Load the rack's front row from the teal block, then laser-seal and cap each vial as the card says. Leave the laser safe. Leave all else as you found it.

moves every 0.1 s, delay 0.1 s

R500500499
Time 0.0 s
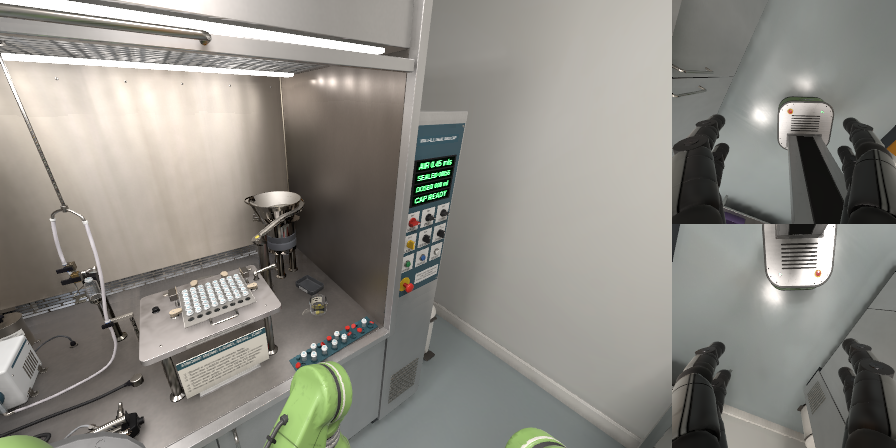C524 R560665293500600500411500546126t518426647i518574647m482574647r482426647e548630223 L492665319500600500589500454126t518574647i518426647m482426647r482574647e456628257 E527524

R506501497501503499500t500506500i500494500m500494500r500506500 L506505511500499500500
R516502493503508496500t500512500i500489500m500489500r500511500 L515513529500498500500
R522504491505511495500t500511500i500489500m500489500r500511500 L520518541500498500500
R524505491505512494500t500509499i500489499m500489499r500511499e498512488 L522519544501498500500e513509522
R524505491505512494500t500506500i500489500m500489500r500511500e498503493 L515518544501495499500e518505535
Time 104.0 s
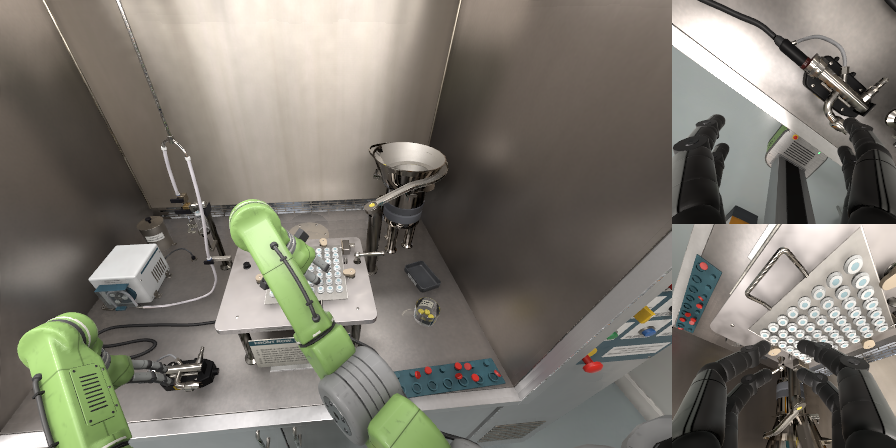C537 R478629365530586540419500559029t518478647i518523647m482522647r482478647e505615291 L377677307500600500573499569126t518574647i518426647m482426647r482574647e430630252 E491537

hold
hold
hold
hold
hold
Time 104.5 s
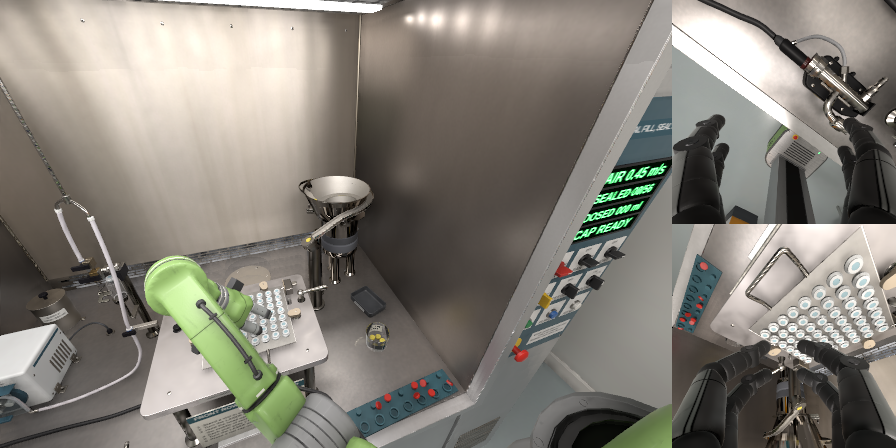C531 R450631357521586546409500541029t518478647i518523647m482522647r482478647e491617291 L364679279500600500557500582126t518574647i518426647m482426647r482574647e427633237 E479531

hold
R504499501501499499500t500501500i500499500r500501500 L499499500500500501500t500499500i500501500m500501500r500499500
R515498509504497494500i500498500m500499500 L488497501497501508500t500494500i500506500m500506500r500494500
R527497518507496488500e508506500 L476494501494501515500t500488500i500512500m500512500r500488500
R532496522509496484500e510506499 L471491503494500518500t500489500i500512500m500512500r500488500
R532494522509495484500e508510499 L469489504495501519500t500491500i500511500m500511500r500489500e498503504
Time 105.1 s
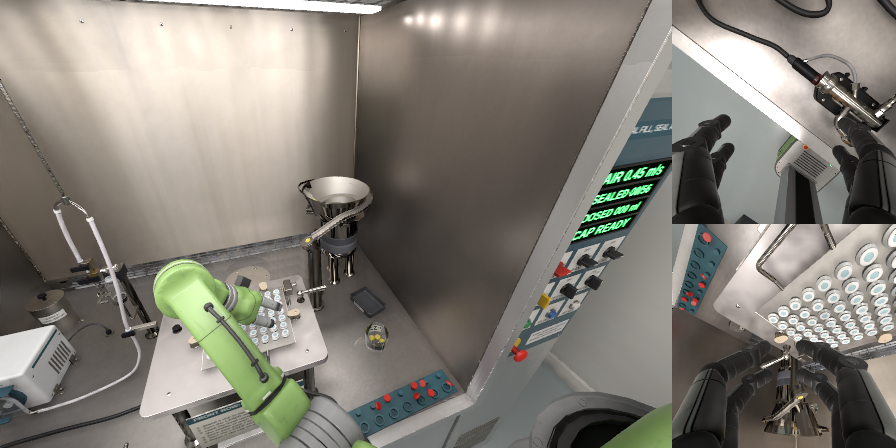C531 R459629364531578554408511536026t518479647i518521647m482522647r482479647e494619291 L354677280483598494556515582110t518563647i518437647m482437647r482563647e425634239 E479531

R532492521509495484500 L468486505497501519500t500494500i500504500m500504500r500496500
R532491521509496483500 L468483507498501520500t500495500i500504500m500504500r500496500
R531489520509496483500 L469482508499500520500t500499500i500504500m500504500r500496500
R531489519508496483500 L470480509500501520500t500492501i500522500m500522500r500478500
R531488518508496483500 L470477511501501520500t500501500i500502500m500502500r500498500
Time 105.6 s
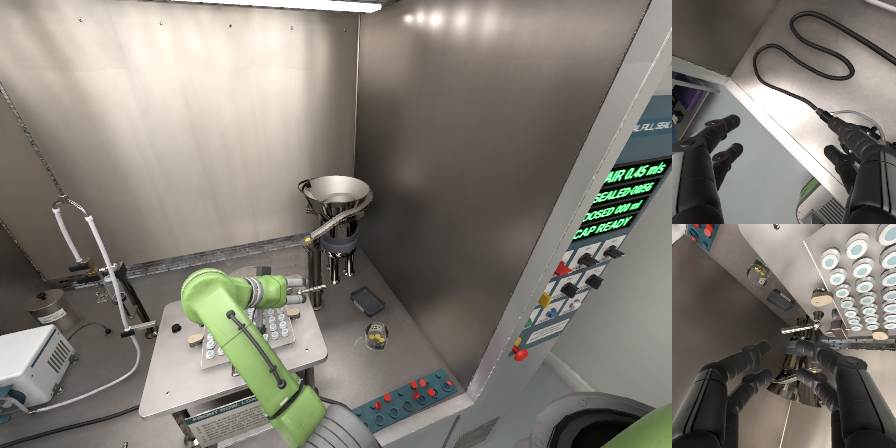C531 R477623376547557568412535532026t518479647i518521647m482521647r482479647e500625291 L335668284450586491548536580093t518556647i518447647m482447647r482553647e424635243 E479531

R530487518508496482500 L470475512501501521500t500495500i500507500m500507500r500493500
R529487517508496482500 L472474512503502521500t500502499i500491499m500491499r500509499
R529486516507496482500 L473473513504502520500
R529486514507497482500 L475471514505503519500
R528486513507497483500 L476470515505503519500i500497500m500497500r500503500
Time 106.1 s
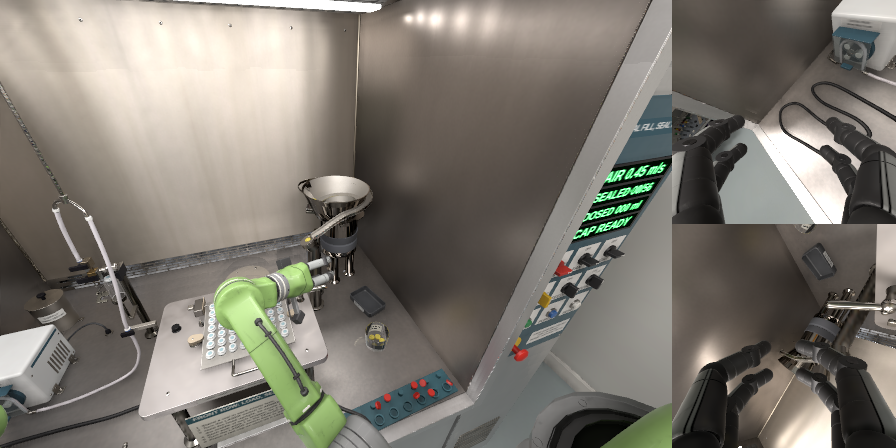C531 R492615386556530578425559531026t518479647i518521647m482521647r482479647e507632289 L318654292423563497535547581093t518555647i518446646m482446646r482554646e422637245 E479531

R527486513506497483500 L478469516506504519500
R526486512506497482500 L480469516507505519500
R526487511505497481500 L482469516508506518500
R527487510505497481500 L484468516508507518500
R526488508505497482500 L486468517509507517500
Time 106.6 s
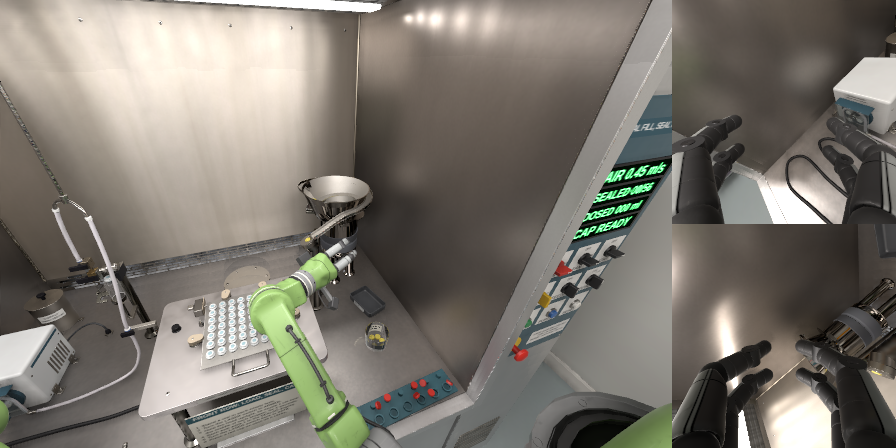C531 R506607393557502582447578534026t518479647i518521647m482521647r482479647e516638287 L306637301407535511527546584094t518555647i518445647m482445647r482555647e420639246 E479531

R526489507505497482500 L488469517509508516500
R525489505504497482500 L491470517509510516500
R525490504503497481500 L493471517509511515500
R526492503503497481500 L495473516509512514500
R526494502503498482500 L497474516508513513500
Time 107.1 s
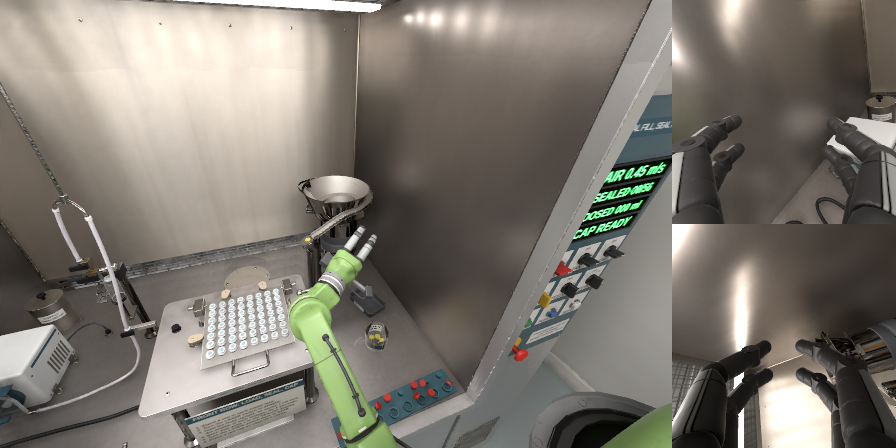C531 R519601396548479585475590537026t518479647i518521647m482521647r482479647e526643281 L301620312405505531530540587094t518555647i518445647m482445647r482555647e418640247 E479531

R526495499503498482500 L500478516508514511500
R526497498502497482500 L501481515507515510500
R520499497501498487500 L502487510505512507500
R512500497500499492500 L503492505503507504500
R509500497500499494500e502502497 L501497504502505503500e499487498
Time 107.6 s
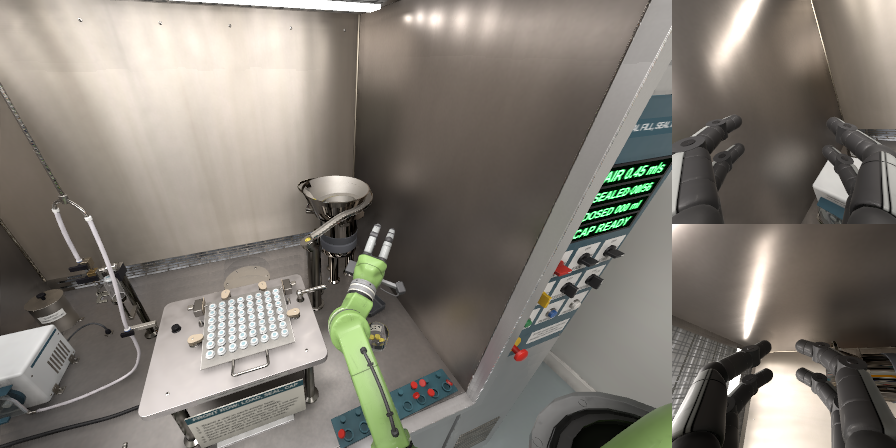C531 R530599396537466586498593538026t518479647i518521647m482521647r482479647e533646274 L301612320414488549543536583094t518555647i518445647m482445647r482555647e416639245 E479531

R509500498500499495500 L500497505502506503500
R509500498501499495500 L502496504502505502500
R509501497501500495500 L503496502501505502500
R511500496500500493500 L505494502501507503500
R518501493499498489500 L509495504502512503500
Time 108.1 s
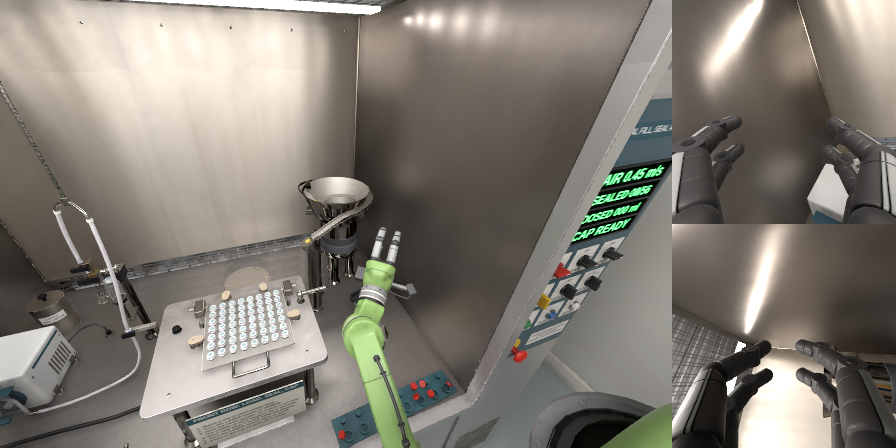C531 R534601395532462587508592538026t518479647i518521647m482521647r482479647e536649270 L301611322419482556548535580094t518555647i518445647m482445647r482555647e416622244 E479531

R525503490499498486500e506503490 L512497508502516503500e492460498
R529506485499498484500 L513501510501518502500e491487498
R530508482498497483500e507503471 L512506509500519501500e490500498
R521507486498498488500e503500480 L509505506499513500500e492501498
R508502494499499495500e501500493 L504502502499505500500
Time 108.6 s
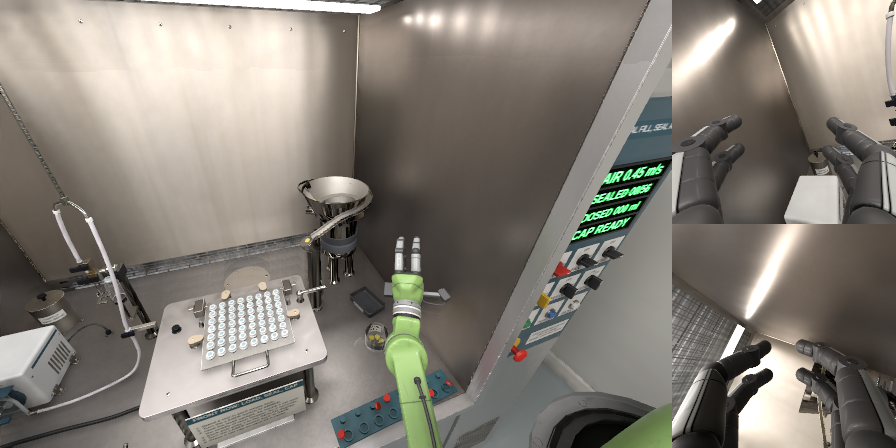C531 R547603388517458589531588536026t518479647i518521647m482521647r482479647e539651258 L308612327439479576568536564094t518555647i518445647m482445647r482555647e413612242 E479531

Re500501500
R501500500
hold
hold
L501499498
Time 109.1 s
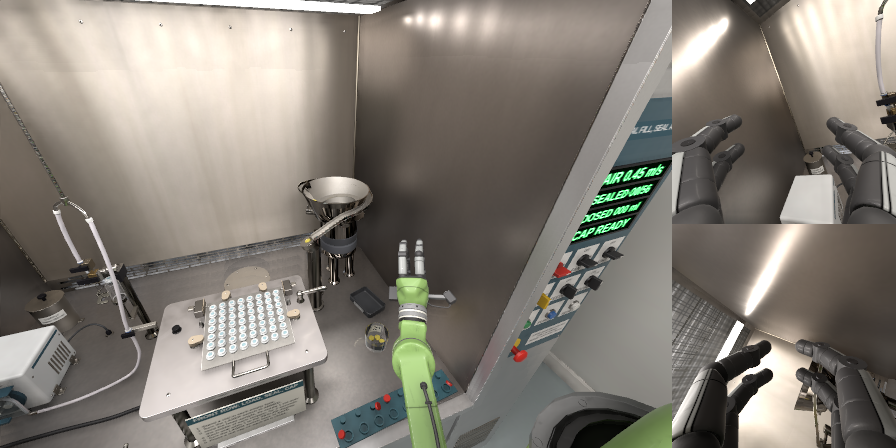C531 R547604388517458589532588535026t518479647i518521647m482521647r482479647e540651258 L308612327440479577568536563094t518555647i518445647m482445647r482555647e412612242 E479531

L501499498
R500499498 L502498497
hold
hold
R503501498500500499500 L502500499500502500500
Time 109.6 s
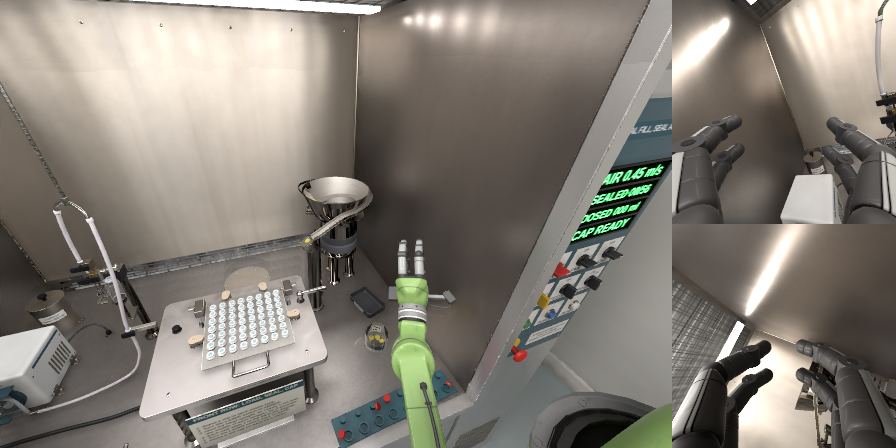C531 R547603388517458589532588535026t518479647i518521647m482521647r482479647e540651258 L308612327440479577568536563094t518555647i518445647m482445647r482555647e413612242 E479531

R514505488498499494500 L507505501499507499500
R525509477496498488500e500502488 L512510502497513499500e494503497
R529512470496498486500e498504486 L514512501496515499500e493507496
R528514468495499487500 L514516499495514498500e493507496
R530511460497498485500 L515517500494514497500e493506497
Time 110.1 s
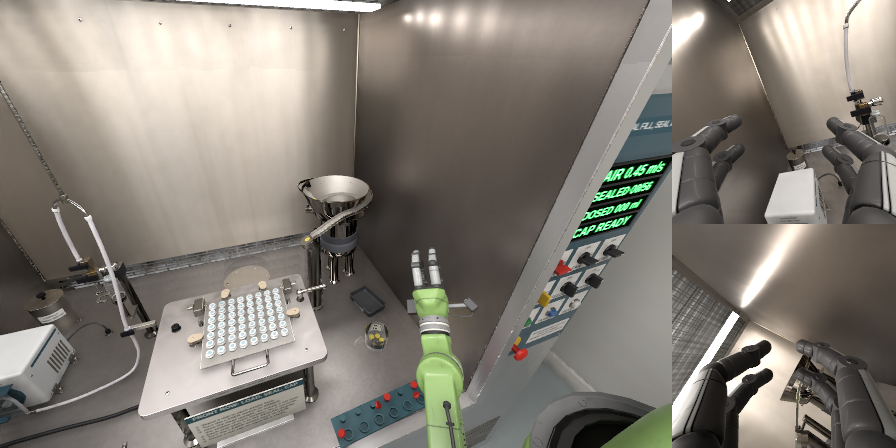C531 R556608379508464593545584529026t518479647i518521647m482521647r482479647e537651248 L314617328457485589581537546094t518555647i518445647m482445647r482555647e410613241 E479531

R532511450497498484500 L517522498493515497500e493508496
R529512451496499486500 L519526496492516496500e492510496
R526513454495500487500 L519528494490516496500
R526514454495501487500 L520530494488515496500
R527515456496501487500 L521530492488515496500
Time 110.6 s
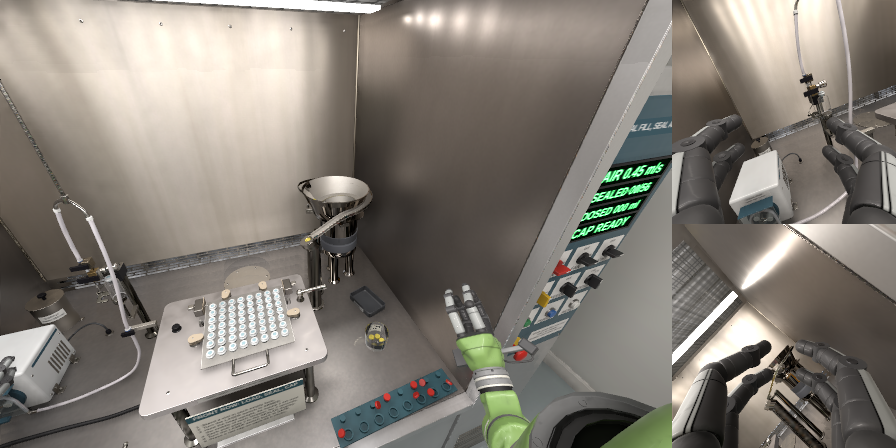C531 R571615353497471596567571523026t518479647i518521647m482521647r482479647e520647238 L324632327483503598592536515094t518555647i518445647m482445647r482555647e406616239 E479531

R530517459496502486500 L522531491487515496500
R535519465496502484500e491501516 L521530490487514497500e494519498
R541521471496501483500e501500518 L521530489486514497500e495523498
R547521478496500482500e511500518 L521530488485513497500e494511500
R552519486496498482500 L521528487486513498500
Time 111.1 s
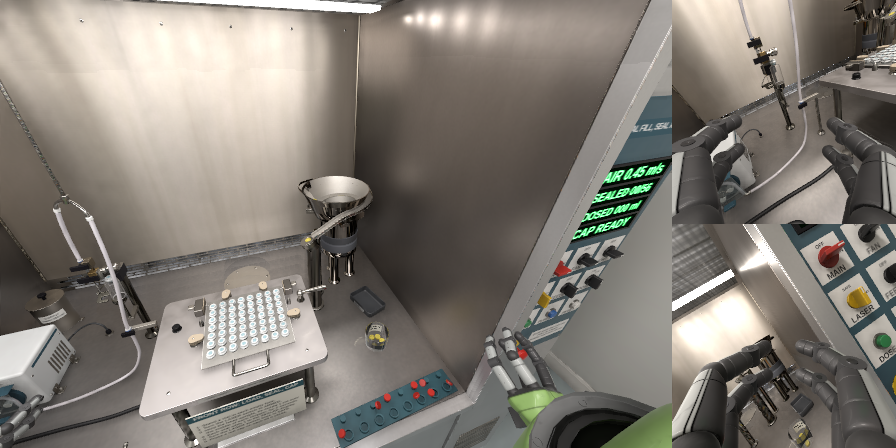C531 R589626335494479598587547515026t518479647i518521647m482521647r482479647e520648253 L336651321509528596594529482094t518555647i518445647m482445647r482555647e403623238 E479531

R555516494495496482500 L521528487486513499500
R555510500495496482500e537506509 L520527487485513500500e492501503
R551501507495495483500 L518525487485513501500e493501505
R547494513495492483500 L516525487486513501500
R541486520496492483500 L516524488486514502500
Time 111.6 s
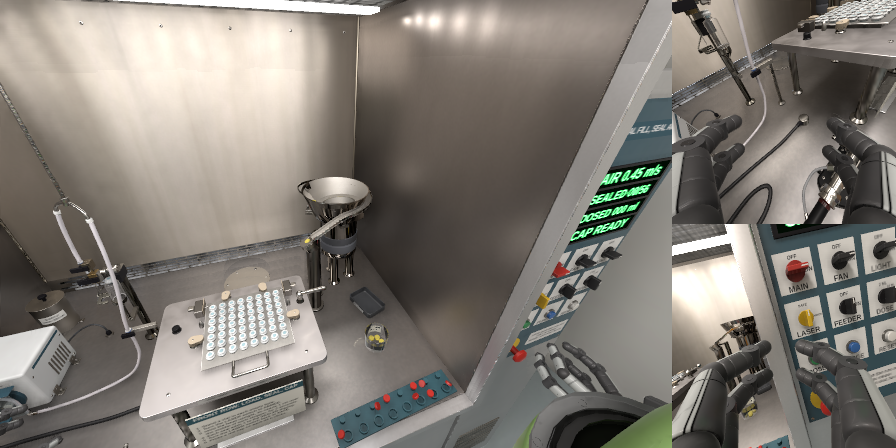C531 R616630336478491597596517523026t518479647i518521647m482521647r482479647e555649261 L346667313531551580586521454094t518555647i518445647m482445647r482555647e399622239 E479531

R534481524496493485500 L516521489486514503500
R522483521497494489500e528488509 L514519489487514503500e496501508
R512487515498496492500e513493506 L512518489487514504500e496503509
R505492508 L510517490487514505500
L510515492488514505500
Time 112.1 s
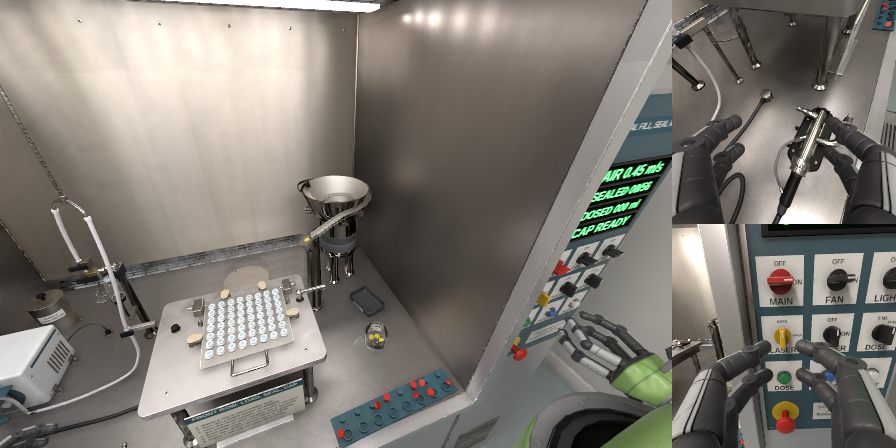C531 R626622345468500595595500532026t518479647i518521647m482521647r482479647e574641267 L354678307544571555569512429094t518555647i518445647m482445647r482555647e396620244 E479531

L509512493489514505500
L509510494489515505500
L508508496490515506500
L507507497491515506500
L505504498493512505500
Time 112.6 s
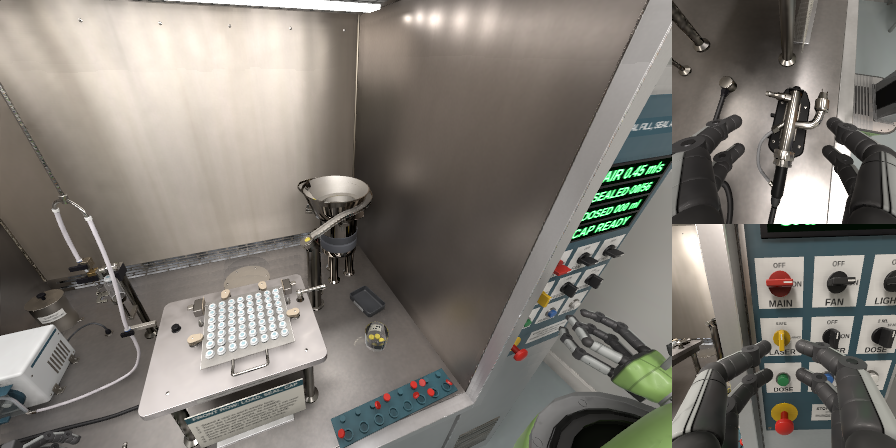C531 R626622345468500595595500532026t518479647i518521647m482521647r482479647e574641267 L359684303547584527545503411094t518555647i518445647m482445647r482555647e396618251 E479531

L503501500495508503500
hold
L500500499499501501500
L500499499500500501500
L500499499
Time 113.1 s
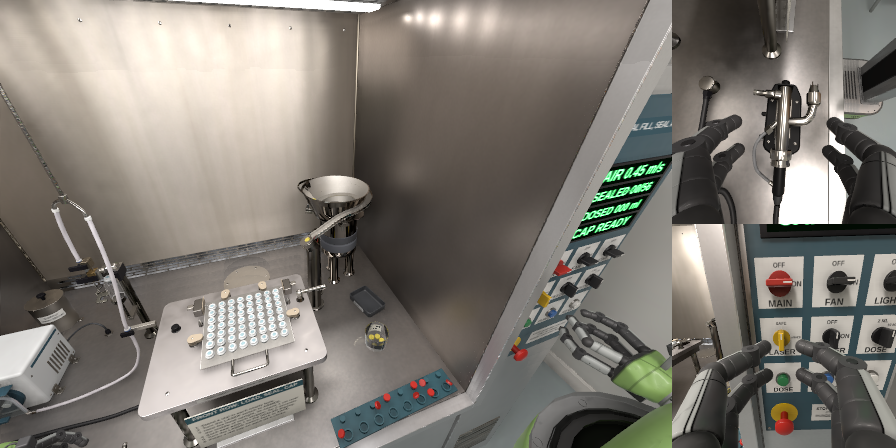C531 R626622345468500595595500532026t518479647i518521647m482521647r482479647e574641267 L359685303546587519539500408094t518555647i518445647m482445647r482555647e396618253 E479531

hold
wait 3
R499500499 L500500500
hold
hold
hold
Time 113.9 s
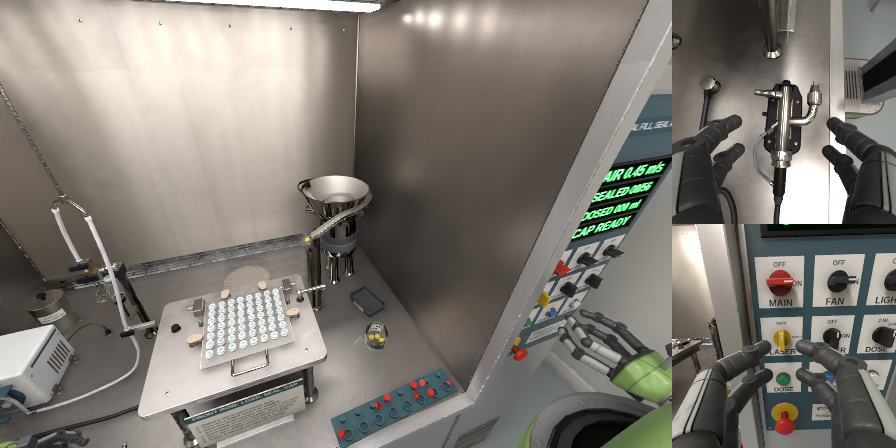C531 R626622345468500595595500532026t518479647i518521647m482521647r482479647e574641267 L359685304546587519539500408094t518555647i518445647m482445647r482555647e396618253 E479531

R495499510 L501516501500503500500
R491498521500499500500 L502531502500505500500
R489498524 L502534501
R491498521 L500530500
R493499517 L500528499
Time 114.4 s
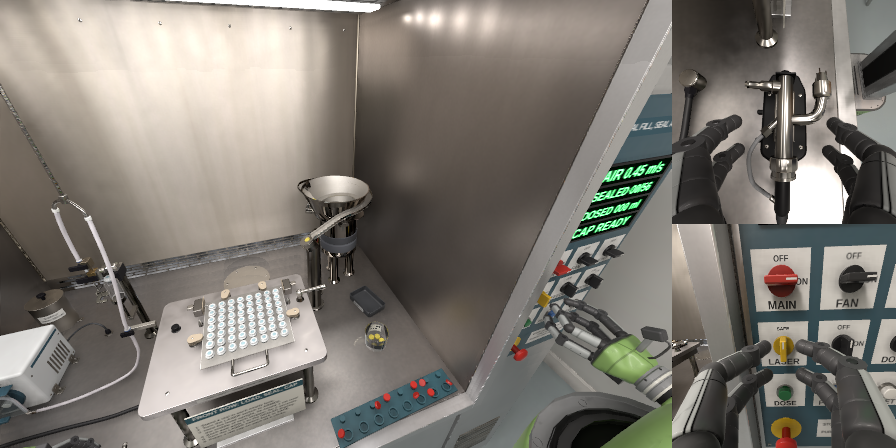C531 R622621355467501594594500533026t518479647i518521647m482521647r482479647e573641270 L360699304548586517534499406094t518555647i518445647m482445647r482555647e393622255 E479531

R494499515 L500526498
R496499511 L501519498
R498499506 L500511499
R499500503 L500505500
hold
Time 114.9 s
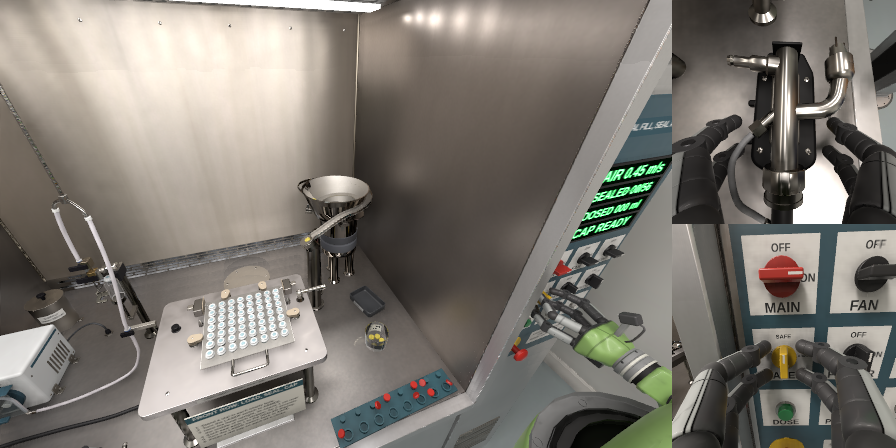C531 R620621361467501594594500533026t518479647i518521647m482521647r482479647e572641272 L360708304547586517535500406094t518555647i518445647m482445647r482555647e391624257 E479531

hold
R500499498501500500500
hold
hold
Rt500504500i500496500m500497500r500503500 Lt500495500i500503500m500503500r500497500
R501500499t500506500i500494500m500495500r500505500 Lt500493500i500505500m500505500r500495500
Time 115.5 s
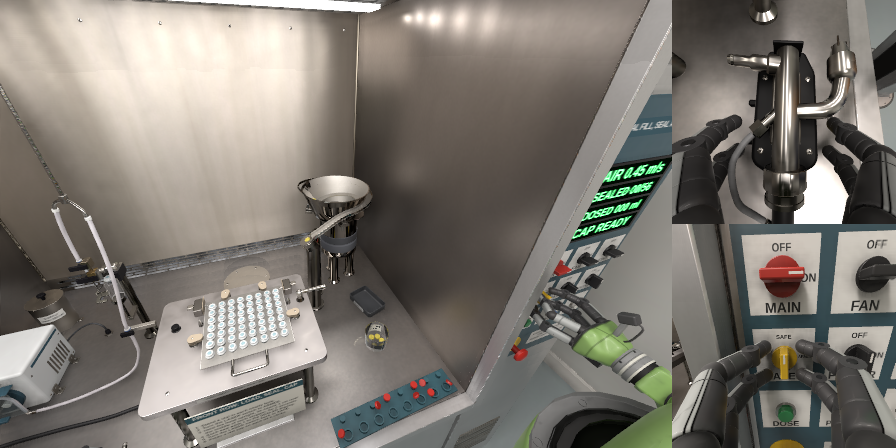C531 R620621361467500594594500533026t518479647i518521647m482521647r482479647e572641272 L360708304547587517535500406094t518555647i518445647m482445647r482555647e391624257 E479531

Rt500506500r500505500
Rt500506500i500494500m500495500r500505500 Lt500498500i500505500m500505500r500495500
Rt500506500i500494500m500495500r500505500 Li500505500m500505500r500495500
Rm500495500r500505500 Lt500499500i500505500m500505500r500495500
Rm500495500r500505500 Lt500498500i500505500m500505500r500495500
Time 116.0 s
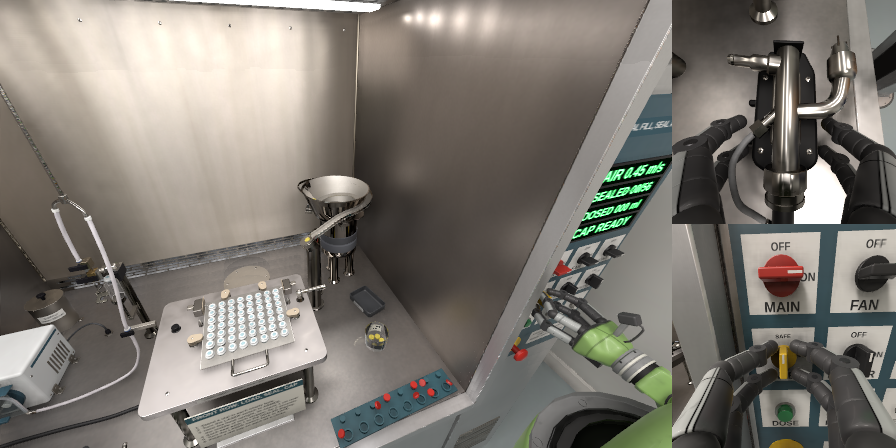C531 R620621361467500594594500533010t518487647i518513647m482515647r482485647e572641272 L360708304547587517535500406082t518549647i518451647m482451647r482549647e391624257 E479531

Rt500503498i500496498m500497498r500503498 Lt500497500i500505500m500505500r500495500
Rt500506497i500491496m500493497r500507497 Lt500497500i500505500m500505500r500495500
Rt500505498i500493497m500496498r500504498 Lt500497500i500505500m500505500r500495500
Rt500506497i500492496m500494497r500506497 Lt500497500i500505500m500505500r500495500
Rt500509497i500488495m500491496r500510496 Lt500496500i500505500m500505500r500499500
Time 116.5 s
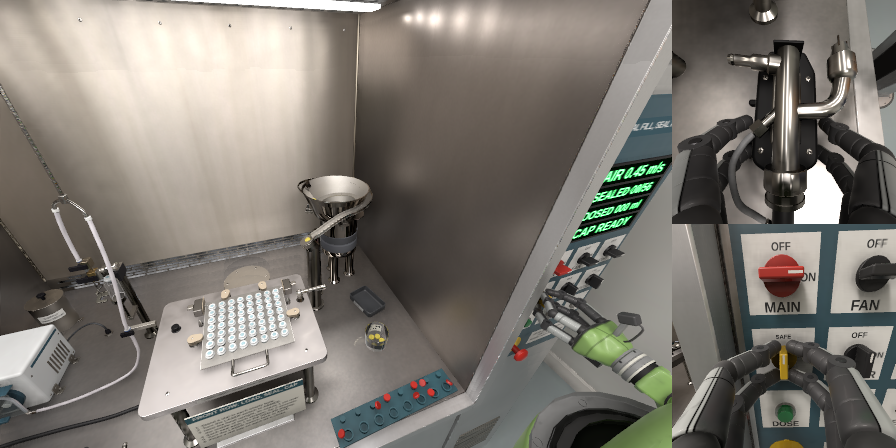C531 R620621361467500594594500533004t518490646i518510646m482511645r482489646e572641272 L360708304547587517535500406070t518545647i518459647m482459647r482542647e391624256 E479531

Rt500509496i500487494m500490495r500511495 Lt500495500i500505500m500505500r500501500
Rt500510496i500486494m500489495r500512495 Lt500495500i500499500m500499500
Rr500511495 Lt500495499i500508499m500508499r500491499
Rt500508496i500488495m500491496r500509496 Lt500482497i500526494m500526494r500472495
Lt500470493i500543486m500543486r500457487
Rt500507497i500489496m500492497r500508497 Lt500466490i500547481m500547481r500453483
R501499498499500502500i500489495 L500497499501501500500t500467491m500546482
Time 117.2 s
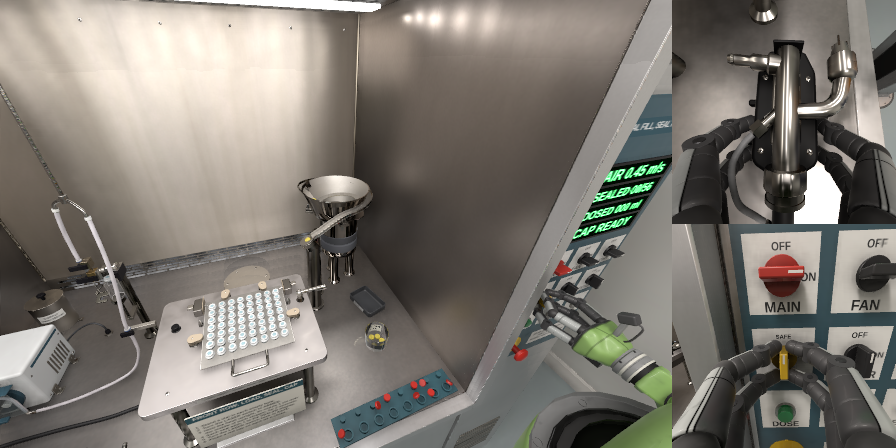C531 R620621361467500594594500533003t519491646i518510646m482510645r482490645e572641272 L360708304547587517535500406061t518540646i518463646m482463646r482540646e391624256 E479531

R501499498496500510500t499508496i500488494m500491496r500509496 L500488499501502502500i500546482
R501499498493500519500 L500476499502504506500m500546482
R501499498492500524500 L501467500504507510500
R501500498492500525500i500488495 L502464499505509513500
R501500498492500525500m500490496 L502459498506510514500
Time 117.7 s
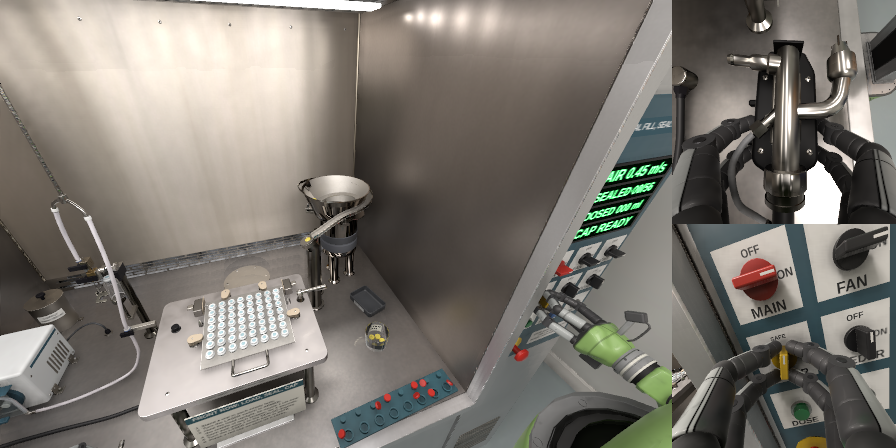C531 R620621361467500594588535531003t518491646i518510646m482510645r482490645e572640272 L360697304536592518525509404061t518540646i518463646m482463646r482540646e402627252 E479531

R501499498492500524500 L501459498506511514500e524506490
R501499498492500524500 L502461500506511514500e521508492
R501499498492500524500t500509496i500486494m500489495r500510495e499499500 L503463501505511514500e520504492
R501500498492500524500t500508496i500487494m500490496r500509496 L503462501505511515500e518501492
R501499498491500524500e499499500 L505462500506511515500e519501492
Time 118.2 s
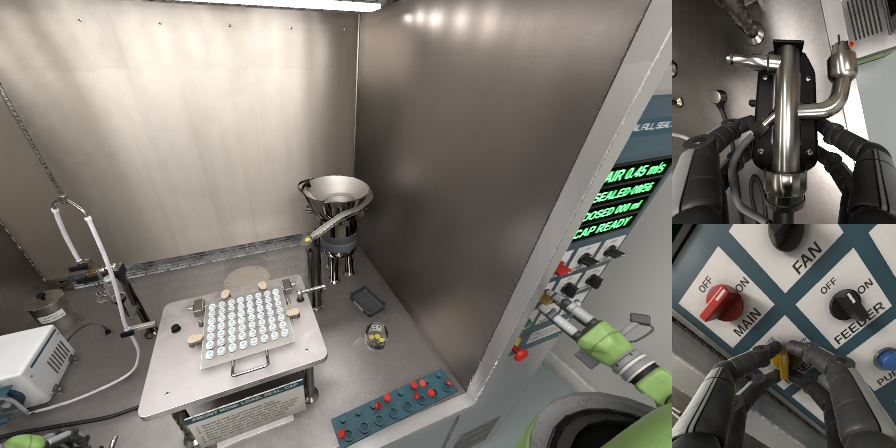C531 R620622361467500594562575522003t519491646i518510646m482510645r482490645e572639271 L361678304513597523501523403061t518540646i518463646m482463646r482540646e415631246 E479531

R501499498491500524500 L506462500506510515500e518501492
R501500498492500524500e500499500 L507462500505510515500e517501493
R500500498492501525500e500501500 L507461501506511515500e515501493
R500499498492501525500 L509461501506511515500e514502493
R501499498492500524500m500489496r500510496e498501499 L509460501505511515500e514502494
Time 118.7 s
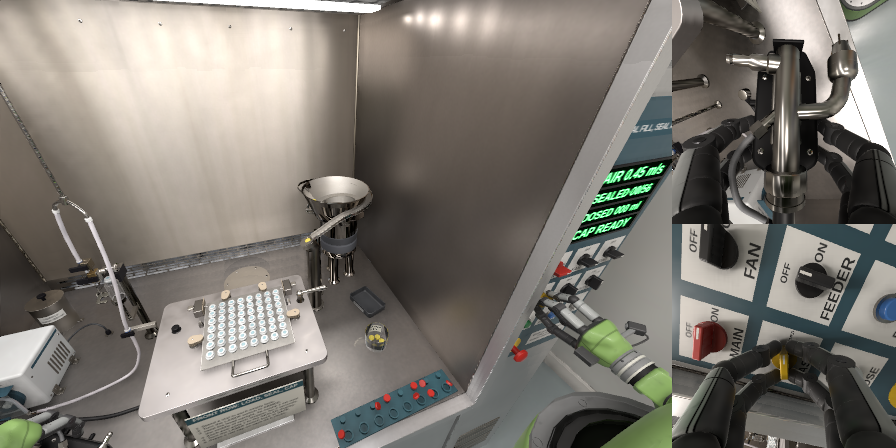C531 R620622361468500595521597508003t519491646i518510646m482510645r482490645e571639271 L364659305492594533474530408061t519540646i518463646m482463646r482540646e424633241 E479531

R501499498492500522500i500486494 L510460501505511515500e512501494
R501499498495500514500 L511461502506510515500e512502494
Rt500510496i500484493m500488495r500512495 L513462503506510515500
Rt500509497i500487494m500490496r500510496 L515464506506511515500
Rt500508497r500509496 L517464508506511515500
